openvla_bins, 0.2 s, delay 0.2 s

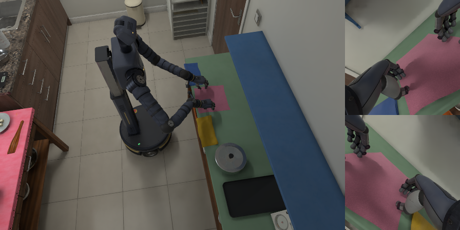R 282 -63 1839, 30 41 86, 91 -41 -12, 27, tips 15 26 124, 21 67 125, 4 68 126, -13 68 122, -28 70 109. L 252 -225 1937, 31 48 82, -95 15 28, 26, tips 15 -26 124, 21 -68 125, 4 -67 125, -13 -68 121, -28 -70 109. Base. Camera 2378, -6 -50 -86

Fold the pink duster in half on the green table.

128 129 130 128 128 128 72 128 128 128 128 128 128 128 128 128 128 128 128 128 128 128 128 129 131 128 128 128 70 128 128 128 128 128 128 128 128 128 128 128 128 128 128 128 128 128 128
